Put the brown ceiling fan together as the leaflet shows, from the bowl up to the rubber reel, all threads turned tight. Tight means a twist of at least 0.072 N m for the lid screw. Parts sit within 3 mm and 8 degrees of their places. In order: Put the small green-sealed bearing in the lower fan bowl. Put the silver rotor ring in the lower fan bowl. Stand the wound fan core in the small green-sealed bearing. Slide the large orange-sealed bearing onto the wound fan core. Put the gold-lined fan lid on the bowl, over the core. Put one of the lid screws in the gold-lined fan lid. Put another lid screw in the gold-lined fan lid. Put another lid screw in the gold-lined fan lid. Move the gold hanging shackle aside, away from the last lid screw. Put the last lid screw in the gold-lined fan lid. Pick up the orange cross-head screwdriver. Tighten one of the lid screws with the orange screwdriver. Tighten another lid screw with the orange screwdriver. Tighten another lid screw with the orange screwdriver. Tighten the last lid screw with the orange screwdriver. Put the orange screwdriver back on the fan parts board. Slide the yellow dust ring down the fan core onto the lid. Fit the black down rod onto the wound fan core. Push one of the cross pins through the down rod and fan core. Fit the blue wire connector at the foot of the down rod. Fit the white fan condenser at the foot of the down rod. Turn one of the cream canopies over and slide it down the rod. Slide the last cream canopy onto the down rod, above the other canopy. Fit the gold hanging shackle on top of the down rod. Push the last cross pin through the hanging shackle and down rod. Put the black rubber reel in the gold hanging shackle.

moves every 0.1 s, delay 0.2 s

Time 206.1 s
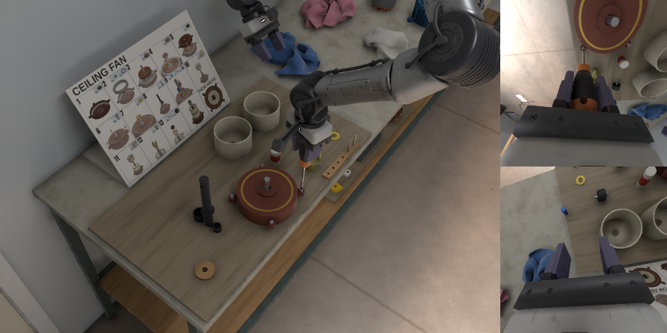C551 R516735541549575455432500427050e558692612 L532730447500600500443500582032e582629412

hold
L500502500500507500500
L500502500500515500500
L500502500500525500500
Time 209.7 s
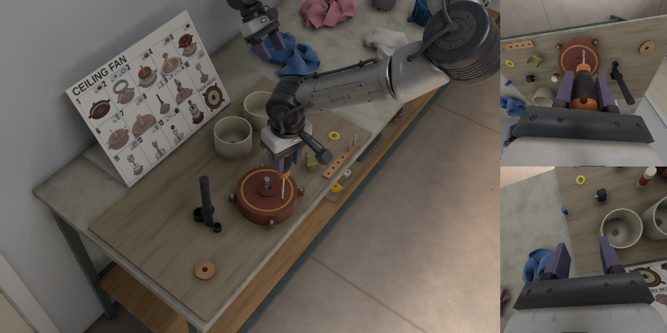C551 R516735541549575455432500427050e558692612 L517719429500600500422500437033e581624410

L491509489499456500500e492506501
L494512492500463500500e492508502
L496512494500476500500
L499512498500488500500
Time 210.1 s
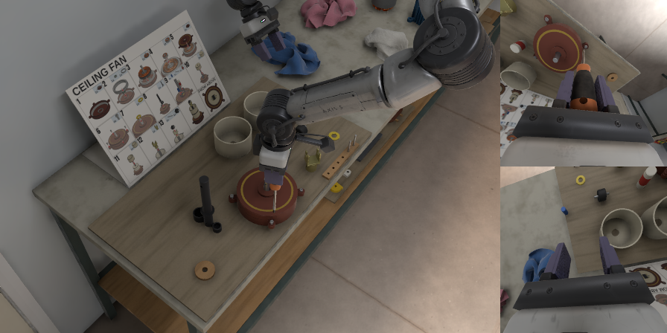C551 R516735541549575455432500427050e558692612 L513722423501600500481500402033e578628411

L499508500
L500504500
L500501500500500500500
hold
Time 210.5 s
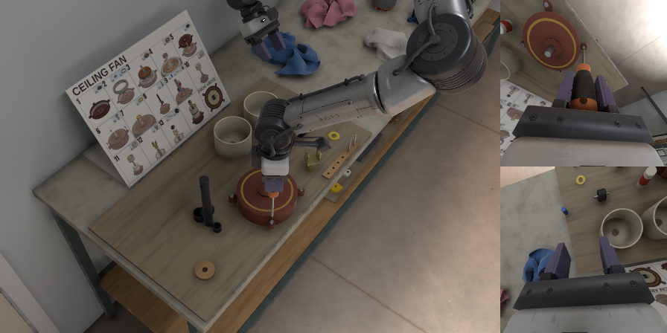C551 R516735541549575455432500427050e558692612 L512726422501600500498500400032e577631412

L500500500
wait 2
L500501500
L500502499
L500503499499500500500
L500503500
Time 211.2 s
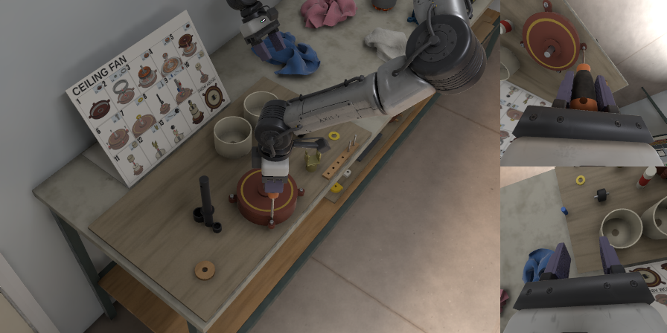C551 R516735541549575455432500427050e558692612 L512727422501600500498500400032e577631412

L500502500
L500502500
hold
L500502500500501500500
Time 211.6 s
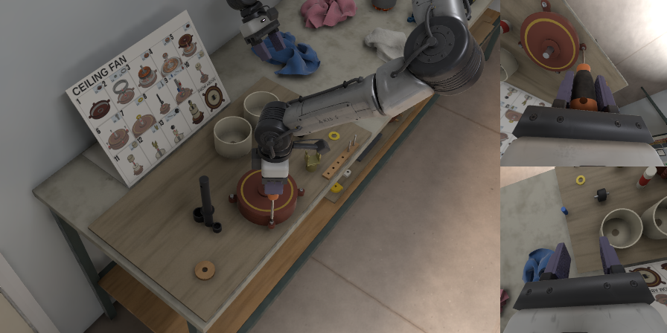C551 R516735541549575455432500427050e558692612 L512728422501600500498500400032e576632413

L500502499500509500500
L500503500500519500500
L500503500499533500500
L501503500499545500500
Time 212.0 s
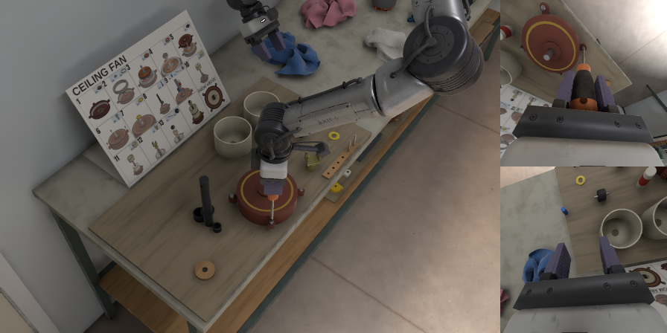C551 R516735541549574455432500427050e558692612 L512729422501600500489500401032e576632413

L501503500500551500500
L501503500500553500500
L501503500500554500500
L501503500500554500500
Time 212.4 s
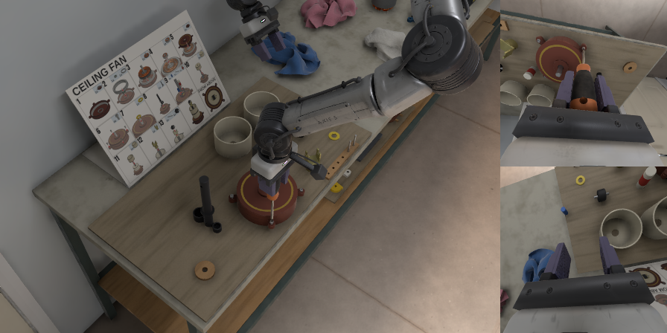C551 R516735541549574455432500427050e558692612 L512729422501600500436501423032e575632412

L501503500500554500500e495496498
L501503501499554500500
L500503501499554500500
L500502500500554500500
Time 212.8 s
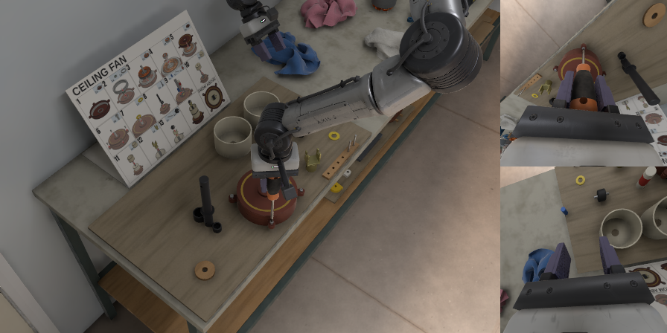C551 R516735541549575454432500427050e558692612 L512729422500600500400500504032e574630412

L501502500500554500500
L501502500500553500500
L500502500500552500500
L500502500500550500500
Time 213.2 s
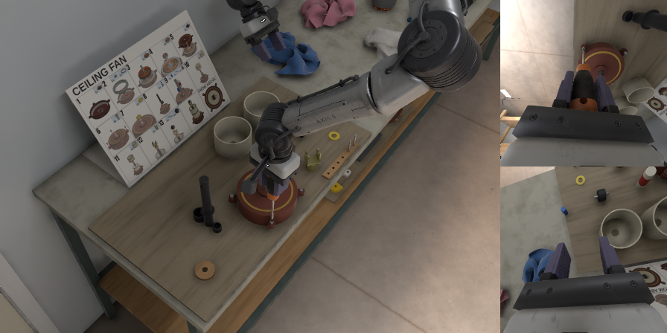C551 R516735541549575455432500427050e558692612 L512729422500600500434500575032e573629411

L500502500499539500500
L501502500499526500500
L501502500499513500500
hold
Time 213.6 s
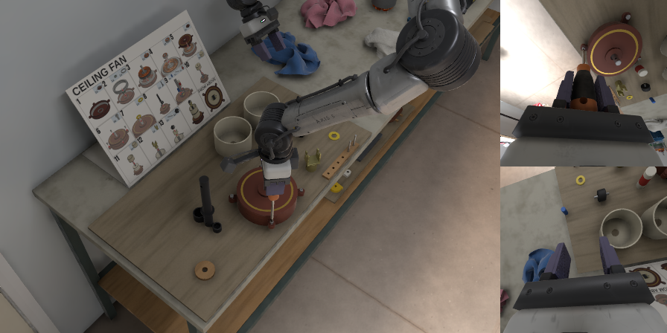C551 R516735541549575455432500427050e558692612 L512729422500600500493500600032e572628411

hold
L500500500500498500500
L500499499500494500500
L500499500499487500500
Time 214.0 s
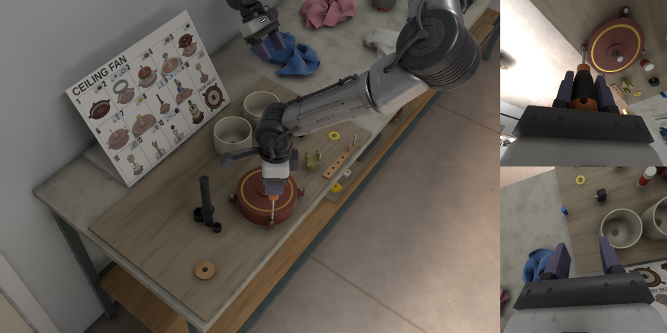C551 R516735541549575455432500427050e558692612 L512729422499600500500500600032e572628411

L500499500499479499500e498498500
L500499499500466499500
L500499499500454500500
L501500500499449500500
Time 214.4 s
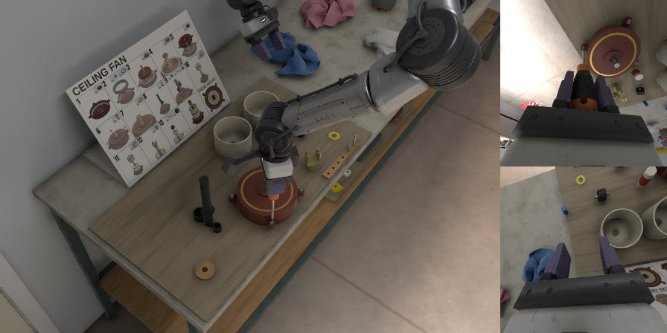C551 R516735541549575455432500427050e558692613 L512729422500600500474500597032e572628411

L500500500499447500500
L500500500500446500500
L500500500500446500500
L500500500499446500500
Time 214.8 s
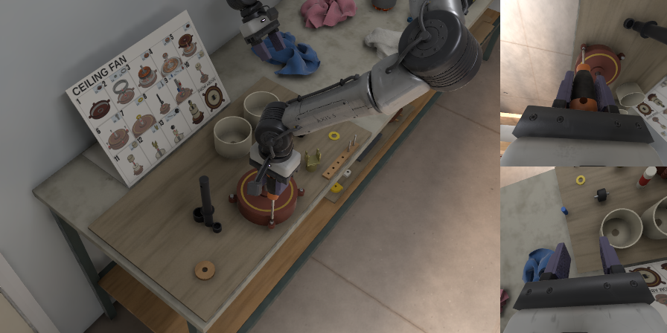C551 R516735541549575455432500427050e557692612 L512729422500600499419500559033e573629411

L500500500499445500500
L500500500500446500500e500501500
L500500499500446500500
L500500500500446500500
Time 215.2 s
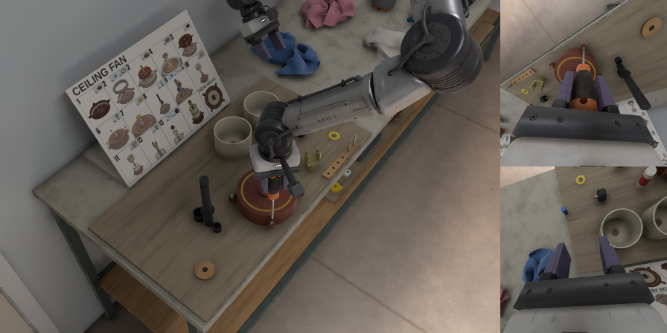C551 R516735541549575455432500427050e557692612 L512729422500600499402500480033e575631412

L500500500499446500500
L500500500499446500500
L500500500500446501500
L500500499500446501500
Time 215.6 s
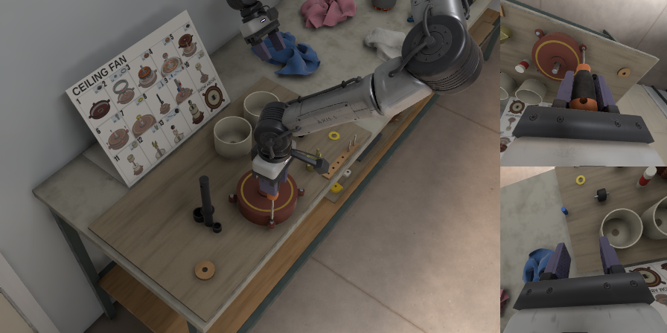C551 R516735541549575455432500427050e558692612 L512729422501600499458500409033e575632412

L500500500499446500500
L500500500499446500500e500500500
L500499499499446501500
L500499499500446501500
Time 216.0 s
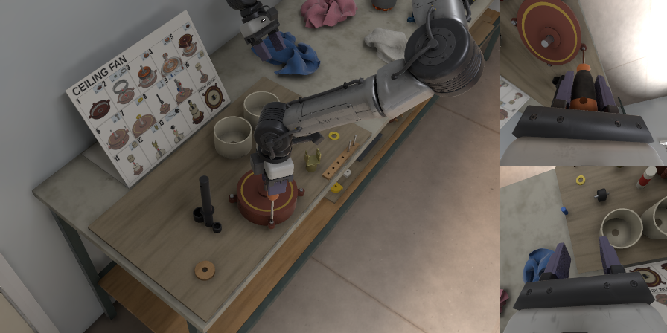C551 R516735541549575455432500427050e558692612 L512729422501600500538499408033e577634413

L500500500499446500500
L500500500499447500500
L500500500500450500500
L500500499500461500500
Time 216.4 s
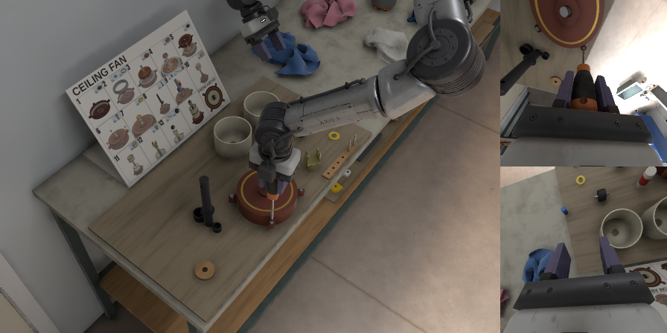C551 R516735541549575455432500427050e558692612 L512728422501600500594499465033e578634413

L500501500499474500500
L500502500499487500500
L500503500499497500500
L500503499499508500500
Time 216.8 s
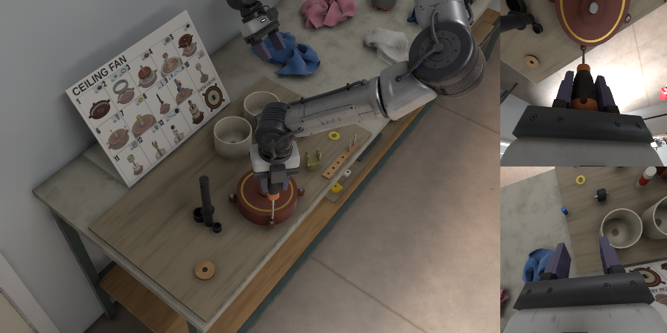C551 R516735541549575455432500427050e558692612 L512729422500600500599500517032e579636414

L500503500499519500500
L501503500500532500500
L501503500500543500500
L501503500500549500500
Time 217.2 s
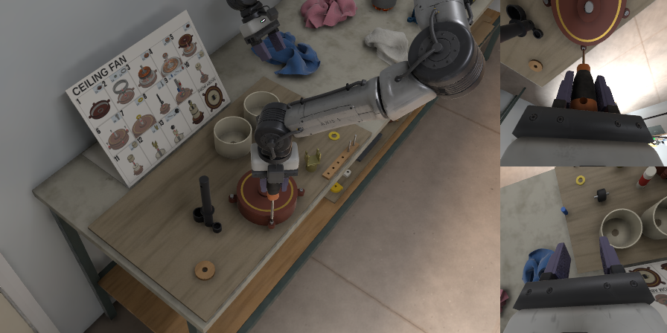C551 R516735541549575455432500427050e558692612 L512729422500600500600500505032e579636414

L500503500499551500500e495496498
L500503500499552500500
L501503500499552500500
L501503500500552500500
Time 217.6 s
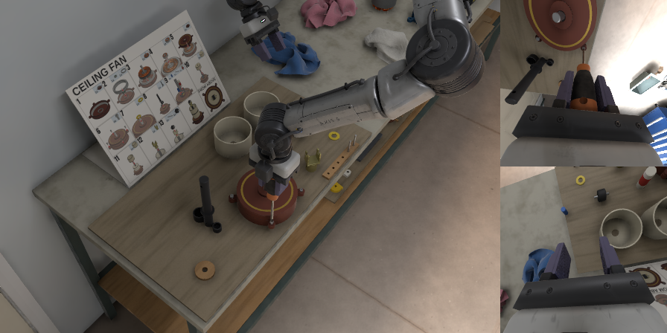C551 R516735541549575455432500427050e558692612 L512729422501600500574500432032e577634413

L501503500500552500500
L501503500499552500500
L501503500499552500500
L500502500499551500500
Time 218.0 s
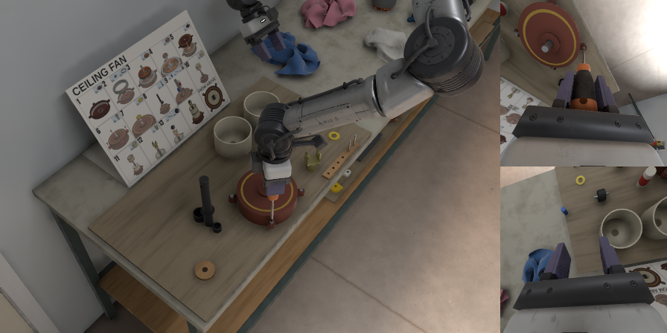C551 R516735541549574455432500427050e558692613 L512729422501600501515500401032e576633413

L500502500499551500500
L500502500499552500500e495497499
L500502499500552500500
L501502499500551500500
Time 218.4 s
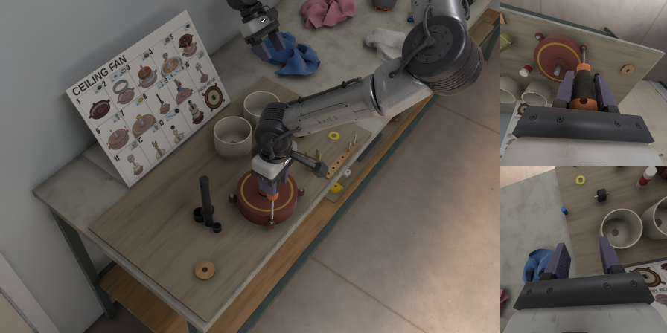C551 R516735541549575455432500427050e558692613 L512729422500600500434500425032e576632412

L501502500499551500500
L500502500499551500500
L500502499499551500500
L500502499500552500500
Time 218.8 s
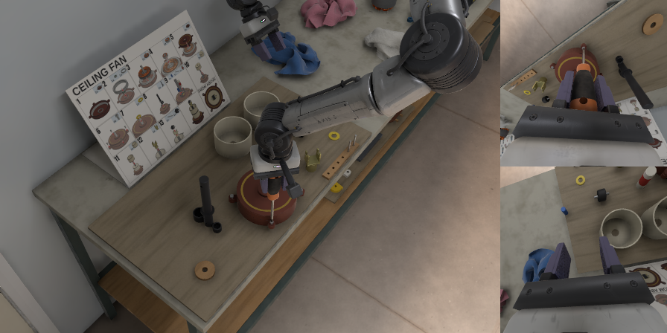C551 R516735541549575455432500427050e558692612 L512729422500600500402500483032e574630412

L501502500499552500500e495497499
L501502500499551500500
L500502500500551500500
L500502499500550500500
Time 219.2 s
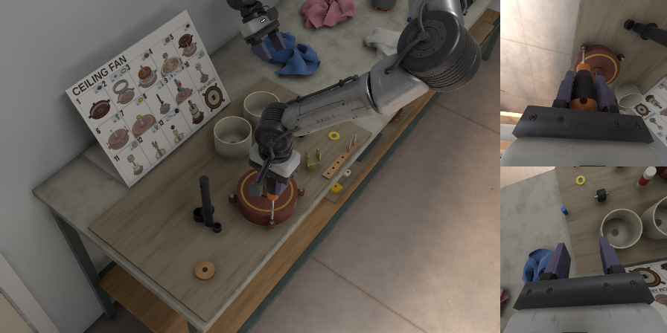C551 R516735541549575455432500427050e558692612 L512729422500600499423500564032e573629411

L500502500499548500500
L501502500499538500500
L501502500499525500500
L500502499499513500500
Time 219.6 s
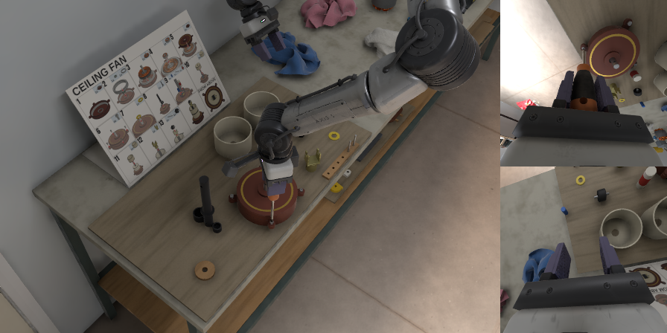C551 R516735541549575455432500427050e558692612 L512729422500600500477500597032e572628411

L500502499
hold
L501502500499501500500
hold
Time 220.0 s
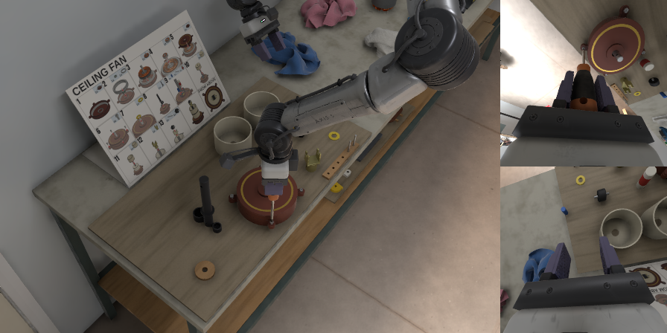C551 R516735541549575455432500427050e558692612 L512729422500600500500500600032e572628411

hold
L500500499500498500500
L500499499500494500500
L500499500499487500500
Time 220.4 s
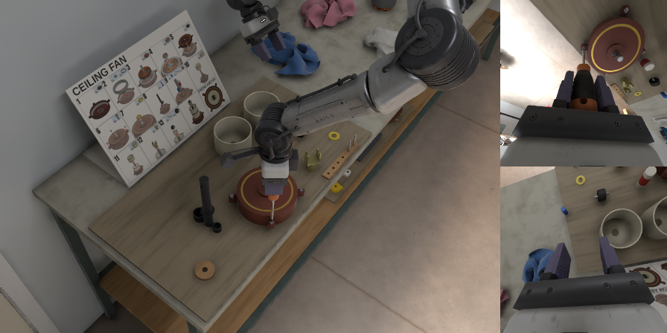C551 R516735541549575455432500427050e558692612 L512729422500600500500500600032e572628411

L500499500499479500500
L500499499499466500500
L500499499500455500500e500500500
L500499499499449500500
